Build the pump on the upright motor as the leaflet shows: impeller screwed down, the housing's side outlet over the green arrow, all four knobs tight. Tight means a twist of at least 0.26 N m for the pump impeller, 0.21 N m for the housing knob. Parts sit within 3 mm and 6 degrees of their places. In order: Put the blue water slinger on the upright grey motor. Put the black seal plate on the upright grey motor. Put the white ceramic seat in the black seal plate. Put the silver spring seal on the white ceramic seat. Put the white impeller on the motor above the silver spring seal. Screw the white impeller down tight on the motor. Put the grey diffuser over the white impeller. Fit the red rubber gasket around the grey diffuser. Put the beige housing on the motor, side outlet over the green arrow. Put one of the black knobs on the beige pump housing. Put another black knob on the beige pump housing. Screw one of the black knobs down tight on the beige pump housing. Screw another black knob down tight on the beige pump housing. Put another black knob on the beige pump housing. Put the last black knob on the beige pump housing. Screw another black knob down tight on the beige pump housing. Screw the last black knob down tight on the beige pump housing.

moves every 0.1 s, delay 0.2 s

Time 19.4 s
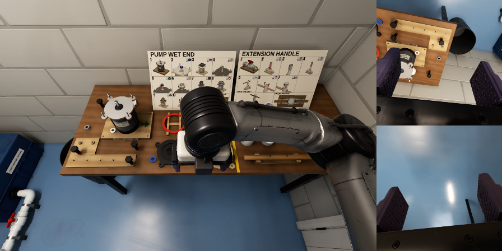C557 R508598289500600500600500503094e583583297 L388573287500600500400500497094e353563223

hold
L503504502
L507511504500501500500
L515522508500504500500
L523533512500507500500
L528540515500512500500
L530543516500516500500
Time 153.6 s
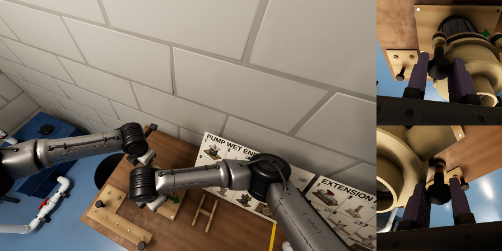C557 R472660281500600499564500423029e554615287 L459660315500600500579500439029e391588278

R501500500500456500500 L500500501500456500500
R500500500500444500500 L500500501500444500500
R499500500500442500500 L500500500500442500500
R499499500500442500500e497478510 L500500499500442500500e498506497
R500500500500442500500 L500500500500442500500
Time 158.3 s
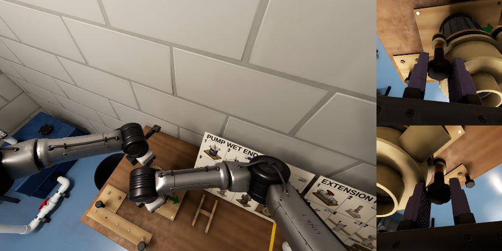C557 R472661281499600500560500420029e554617286 L459661315500600500575500434029e391588278

hold
hold
hold
R500492499 L500492500
R499484497500499500500e497491505 L497484498500499500500
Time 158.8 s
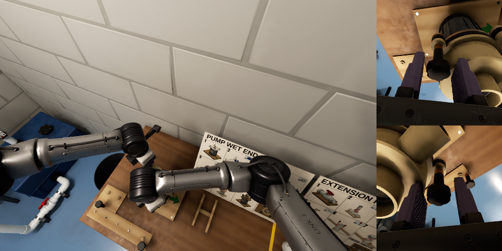C557 R472661281499600500560500420040e554617286 L459661315501600500575500434039e391588278

R493478487500497500500e490490505 L486478492500495500500
R487479473500495499505e482494502 L473481484500489501505
R481490459500493500500e475501496 L461495477499483501500
R479503454500492500500 L457511474499479500500
R480518455500491500500 L457522473499477500500
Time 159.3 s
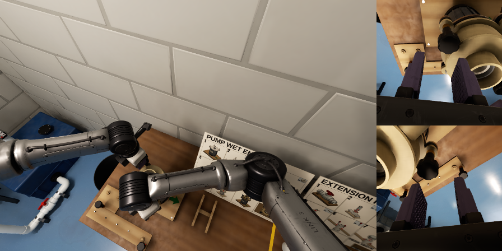C557 R469652273500600500564500423040e550614288 L452652311500600501582500442039e385583274

R482529460500491499500 L458526474500477500500e472505467
R486538468500491500500 L459530475500478500500
R488544474500491500500 L460531476500478500500
R492549480500491500500e490516484 L461532476500477500500
R493551483500491500500e491515484 L462533477500477500500
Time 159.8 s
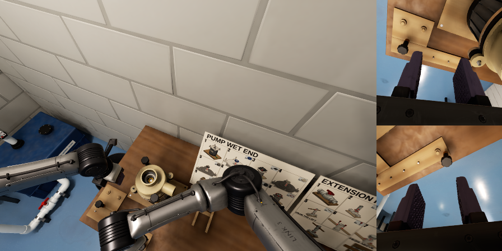C557 R460665253500600500575500434045e538621281 L430665297500600500598500479044e369585257

R494550488501493500500e493515484 L462534478500477501500
R496547491500494500500e494516483 L464536479500478501500
R498535495e497512488 L468538481500482500500
R500523498 L474539484500487500500
R500511500 L484532491500493500500
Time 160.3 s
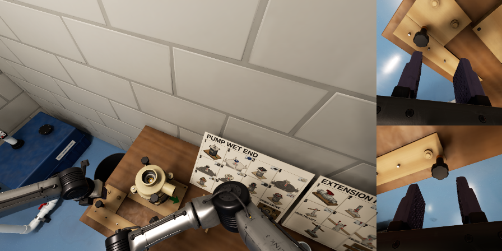C557 R457691246501600500583499445045e533629272 L411683286500600500598500520044e361589242

L494522496
L499511500
L500504500
hold
hold
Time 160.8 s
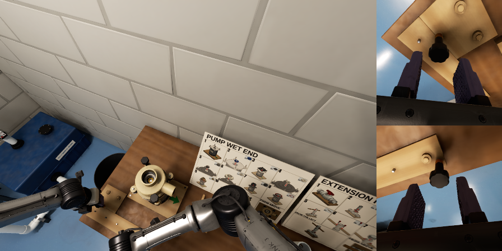C557 R457695245501600500583500445045e533632269 L405695282500600500596500528044e362594239

L500505500
L499510500
L499515500
L499516500
L500514500
L501511500500500500476
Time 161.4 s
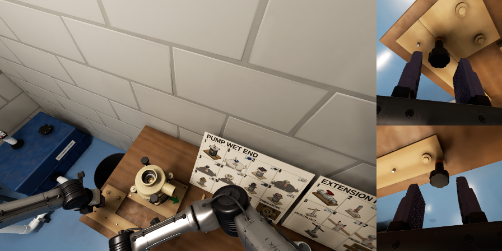C557 R457695245501600500583500445045e533632269 L405699282500600500596500528044e363596240

L500507500
hold
hold
L500499500
hold
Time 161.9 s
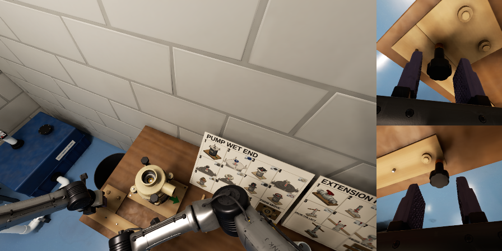C557 R457695245501600500583500445045e533632269 L405704282500600500596500528044e364599241

hold
hold
L500499500
L500492500
L500483500500497500500
L499473500500485500500
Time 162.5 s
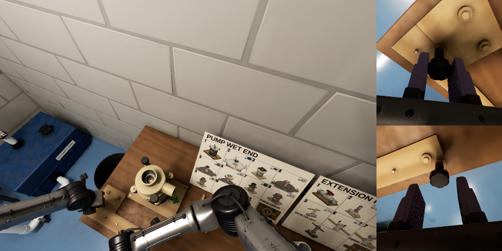C557 R457695245501600500583500445045e533632269 L405703282500600500596500528029e364599241

L499469500500474500500
L500475500500475500500
L501485500500483500500
L501494500500492500500
hold
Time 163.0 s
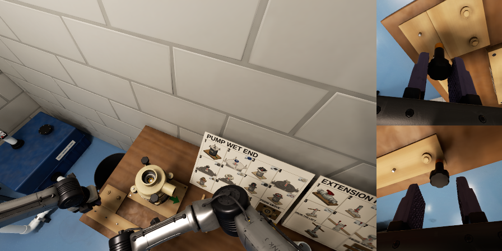C557 R457695245500600500583500445045e533632269 L404691282500600500584500554029e360593236

hold
R500505500
R500511500500500501500
R500515500
R500516500
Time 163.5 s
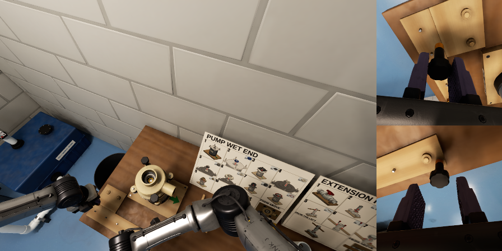C557 R457695245501600500583500445045e533632269 L405690282500600500580500559029e360593236

R500515500
R500512500500500500475
R500507500
hold
hold
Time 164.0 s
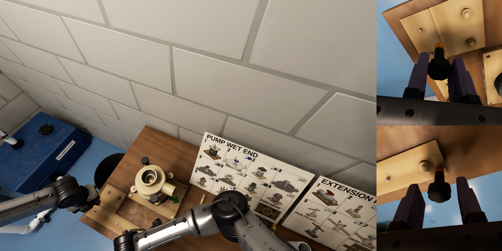C557 R457703245500600500583500445045e533635266 L405690282500600500581500559029e360593236

hold
hold
R500498500 L501499500
R500492500 L505495501500498500500
R501483501500499500500e502492509 L512488503500495500500
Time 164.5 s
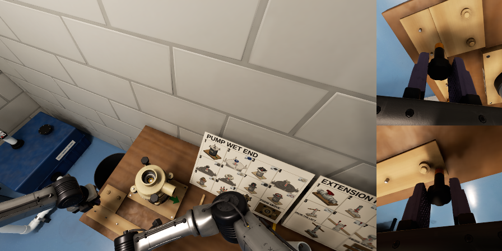C557 R457704245500600500583500445029e533635266 L405690282500600500581500559029e360593236

R507470505500495500500e507485518 L522479505500484500500
R513459510500489500500e512478526 L530472507500473500500
R520454514500481500500e517472531 L537466508500464500500
R524453516500473499500 L540463508499458500500
R526454518500469499500 L540463508499456500500e509499520
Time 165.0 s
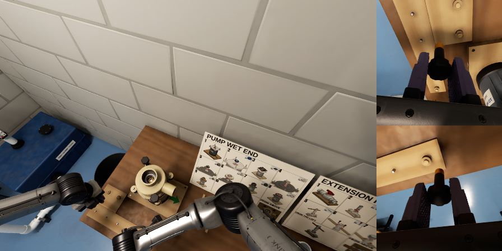C557 R459692247499600500587501451029e536630273 L413682284500600500566500575029e361592238

R527455519500468499500 L540463509500456500500e512500523
R528456520500468499500 L540462509500456500500e514500525
R529457521499468499500 L541464509500457500500
R527459524499468500500 L541469508500465500500
R526459529500467500500 L539476508500474499500
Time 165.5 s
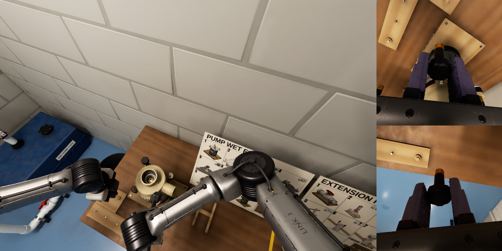C557 R472668256499600501600501502029e547611289 L433662288500600500495500600029e366593249

R522463535500468499500 L525493505500485499500
R518468541500468499500 L510508502
R510477546500468500500 L501511499
R504485551500468500500e513473505
R498494554500469500500e504482503
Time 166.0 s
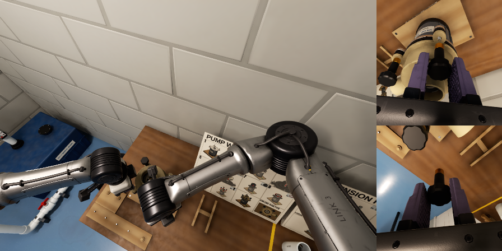C557 R484649273500600500583500556029e561590298 L448654292500600500456500590029e374596259

R494502554500472500500e498489502 L499500501
R494515547501479500500
R495524538501487500500
R497526522
R498521508
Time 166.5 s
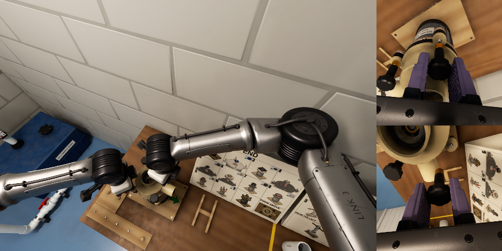C557 R484647299500600499546501589029e563582299 L448656292501600500456500590029e374596259

R499513500
hold
R500501500500499500500
hold
hold
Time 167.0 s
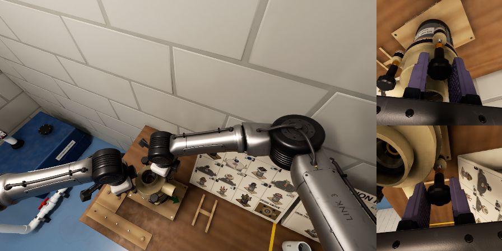C557 R483655305500600500541500591029e561587298 L448655292501600500457500590029e374596259

R501504499 L500505499500500501500
R501507499 L500510499
R501509499 L500512499
R500508499 L500508500
R500506500 L500504501
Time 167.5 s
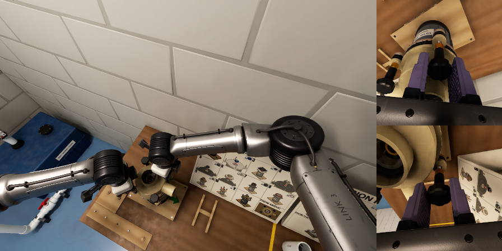C557 R483657305500600500540500591029e561588298 L448657291500600500457500590029e375597259

R500504500
hold
hold
R501501499500523500500 L500501500500523500500
R501501499500547500500e501508498 L500501500500546500500
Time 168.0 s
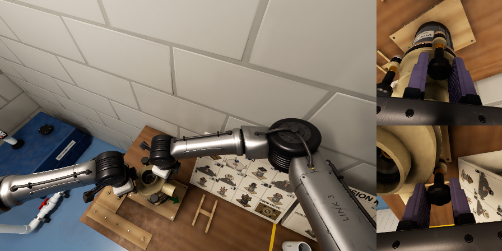C557 R483660305500600500540500591029e561590298 L448659292500600500457500590029e375598259

R501501499500558500500 L500501500500558500500
R501501499500558500500e501508498 L500501500500558500500
R501501499499558500500 L500501500500558500500e501489506
R501501499499555500515 L500501500500554500514
R501501499500537500509 L500501500500536500509
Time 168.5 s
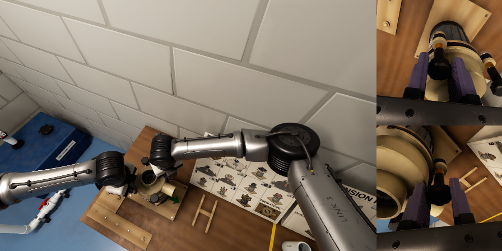C557 R483660305500600500591500541029e562593297 L448660292500600500528500596029e375595260

R501501499500512500500 L500501500500513500500
R500500500500482500500 L500501500500488500500
R500500501500458500500 L500501500500470500500
R500500500500447500500e498489503 L500500500500461500500
R500500500500445500500 L500500500500460500500
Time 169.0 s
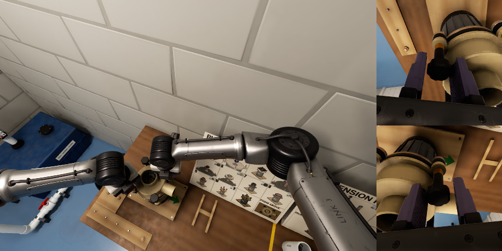C557 R483660304500600500600500500038e562596296 L448660292500600500567500574038e375593262

R499500500500444500500 L500500500500460501500
R500500500500444500500e496490503 L500500500500460500500e500505498
R500500500500445500500 L501500499500460500500
R500499501500445500500 L500500500500460500500
R500500500500444500500e497491502 L500500500500460500500
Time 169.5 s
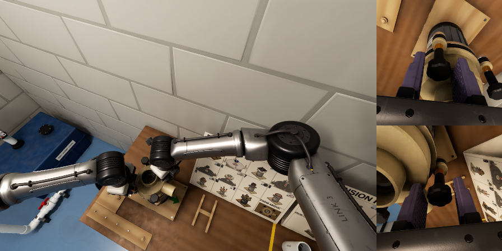C557 R483660304500600500556500583038e561591298 L448660292499600500503500600038e375596260

R500500500500444500500 L500500500500460500500
R500500500500445500500 L500500500500461500500
R500500500500445500500e498493501 L500500500500461500500
R500500500500444500500 L500500500500460500500
R500500500500444500500 L500500500500460500500
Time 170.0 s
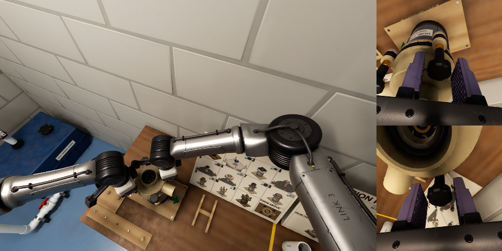C557 R483660305500600500461500592038e560587299 L448660291500600500437500577038e375600258

R500500500500445500500e497492502 L500501500500460500500e501506498
R500500500500445500500 L500501499500460500500
R500500500500444500500 L500500500500460500500
R500500500500444501500e498493501 L500499500500461500500
R500500500500445501500 L500500500500461501500
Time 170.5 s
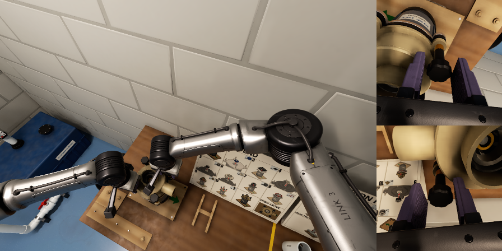C557 R483660305500600500402500518038e558583299 L448660291500600500401500517038e375603256

R500499500500444500500 L500500501500460501500
R500500500500444500500 L500501500500460500500
R500500500500448500482e499496500 L500500500501463500482
R500500500500466500500 L500500499500475500500
R500500500500489500500 L500500500500493500500
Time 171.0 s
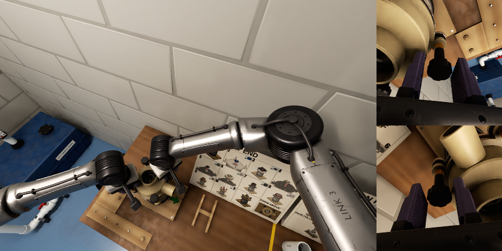C557 R483660305500600500432500427038e557580299 L448660292500600499415499448038e376608254

R500501500500520500500 L500501500500521500500
R500501500500544500500e501502500 L500500500500544500500e498490507
R500501500500556500500 L500500500500556500500
R500500500500559500500 L500500500500558500500
R500500500500559500500 L500500500500558500500
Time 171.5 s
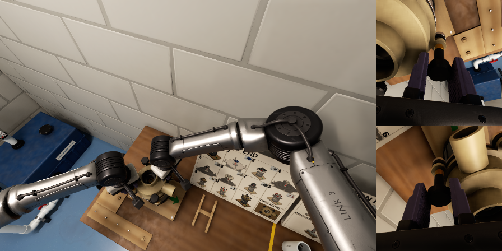C557 R483660305500600500432500426029e557581299 L448660291500600500411500455029e376607254

R500500500500559500500e503505499 L500500500500558500500
R501500500500558500500 L500500500500558500500
R501500500500558500500e501504499 L500499500499558500500e499487507
R501500500500558500500 L500499500500559500500
R501500500500558500500 L500499500500558500500
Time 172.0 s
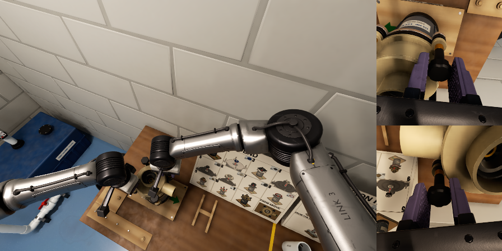C557 R483660305500600500402500522029e559584299 L448660291500600500416500554029e375602257

R501500500500559500500e502506499 L500499500499558500500
R501500500499559500500 L500499500499558500500
R502500500499558500500 L500499500500558500500e502488507
R502500499499558499500 L500499500500558500500
R502500499499558499500e503508498 L500499500499558501500
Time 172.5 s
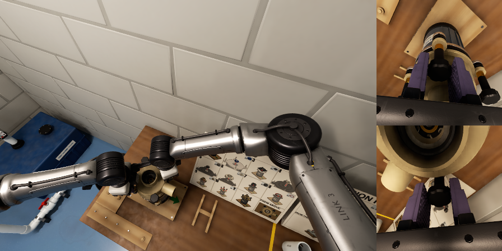C557 R483660305500600500470500595029e560587299 L448660292500600500505500600029e375596260

R502500499499558499500 L500499500500558501500
R502500499499558500500e504508498 L500499500500559500500
R501500499499559500500 L500499500500559500500
R501500499499559500500e503508498 L500499500500558501500
R501500498499558500500 L500499500500558500500
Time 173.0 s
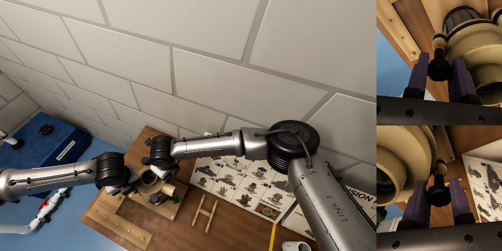C557 R483660305500600500567500575029e561591297 L448660292500600500589500546029e375591263

R501500498499558500500 L500499500500558500500e502487506
R501500498499555500514 L500499500500555500514
R501500498499536500509 L500499500500536500509
R501500498499511500500 L500499500500512501500
R500500498499480500500 L500499500500480500500
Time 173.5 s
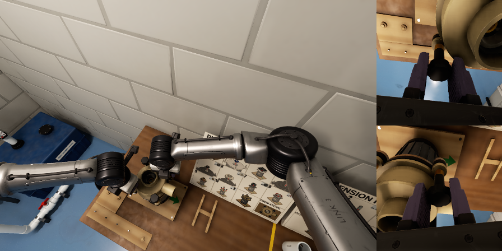C557 R483660305500600500598500481029e562596296 L448660292500600500585500448029e376585265

R500500498499456500500e499489503 L500499500500456500500
R500499499500444501500 L500501499500444500500
R500499501500441500500 L500500500500442500500
R500500500500441500500e498490503 L500500500500441500500
R499500500500442500500 L500500499500442500500
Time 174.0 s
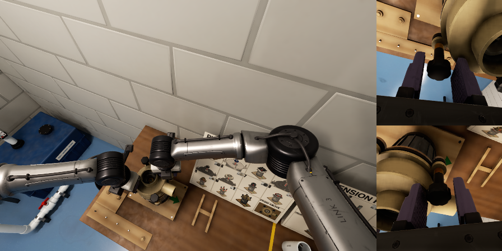C557 R483660304500600500598500519038e562594297 L448660292500600500599500483038e376587264

R500500500500442500500e497489503 L500500500500442501500e500508497
R501500500500442500500 L500500500500442500500
R500500500500442500500 L500500501500442500500
R500500500500442500500e497491502 L500500500500442500500
R500500500500441500500 L500500499500442500500
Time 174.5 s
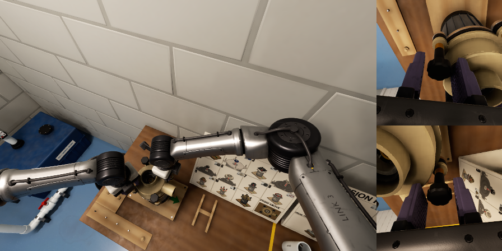C557 R483660305500600500533500595038e561589298 L448660292500600500564500577038e375593262

R500499501500442500500 L500500500500442500500
R500500500500442500500e497492502 L500501500500442500500e500508496
R500500500500442500500 L500500500500442500500
R500500500500442500500 L500500500500442500500
R500500500500442500500e498493501 L500500500500441500500
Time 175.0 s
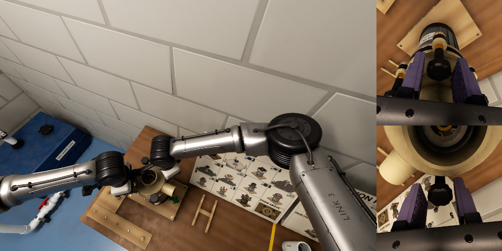C557 R483660305500600500435500576038e559585299 L448660292500600500466500594038e375598259

R500500500500442500500 L501501500500442500500
R500499501500442501500 L501500500500442500500
R500500500500442500500e498494501 L500500500500442500500e501509495
R500500499500442500500 L500500499500442500500
R499500500500441500500 L499500500500442500500
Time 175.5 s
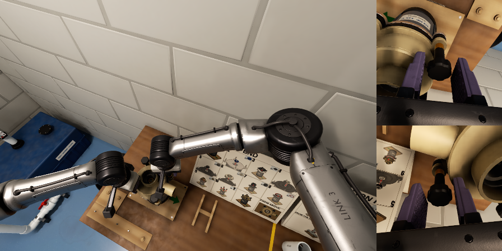C557 R483660305500600500402500482038e558582299 L448660292500600500401500517038e376604256

R500500500500446500482e497493501 L500500500500446500482
R501500500500465500500 L500500500500465500500
R500500500500484500500 L500500500500484500500
hold
L500501500
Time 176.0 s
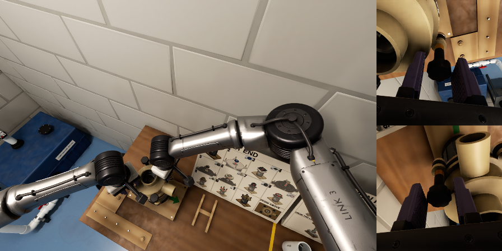C557 R483660305500600500455500411038e556578300 L448660292500600500426500432038e376608253

hold
hold
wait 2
R499500500500523501500 L500500500500524500500e499492504
R499499500500547501500 L500500500501547500500
R499499500500558500500 L500500500501558500500
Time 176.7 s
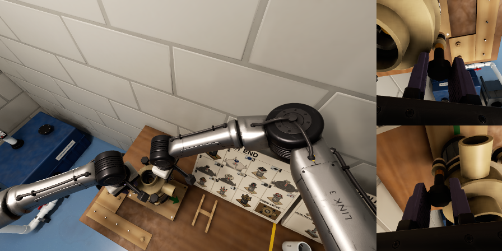C557 R483660305500600500456500410029e557579300 L448660291500600500427500431029e376609253

R499499501500558500500 L500500500500558500500
R499499501500558500500e503505499 L500500500500558500500
R499499501500558500500 L500500500500558500500
R500499501500558500500e502503500 L500500500500558500500e500487507
R500499501500558500500 L500500500500558500500
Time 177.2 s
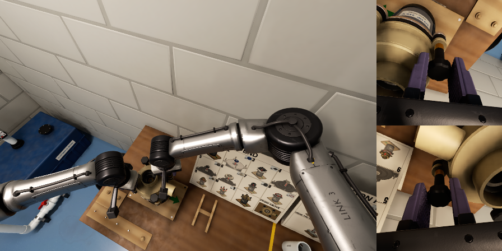C557 R483660305500600500400500491029e558582299 L448660292500600500404500527029e375604256

R500499501500558500500 L500500500500558500500
R501499501500559500500e503506499 L500500500500559500500
R501499501500558500500 L500500500500558500500
R501499501500558500500 L500500500500558500500
R501499500500558500500e502506499 L500500500500558500500e501488506
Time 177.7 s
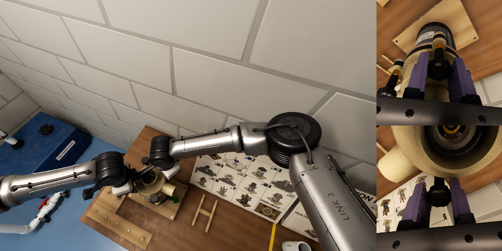C557 R483660305500600500442500582029e559585299 L448660292500600500475500597029e375598259

R501499500500559500500 L500500500500558500500
R501499500500558500500 L500500500500558500500
R501499500500558500500e502506499 L500500500500559500500
R501499499499558500500 L500500500500558500500
R501499499499558500500 L500500500500558500500
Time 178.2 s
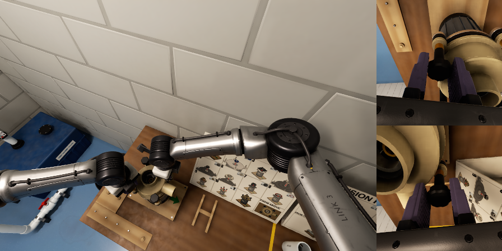C557 R483661305500600500541500591029e560590298 L448660292500600500571500571029e375593262

R501499499499558500500 L500500500500558500500e502488506
R501499499499558500500 L500500500500558500500
R500498498499558500500e502508498 L500499500500558500500
R500498498499554500515 L500499500500554500515
R500498498499536500508 L500499500500536500508
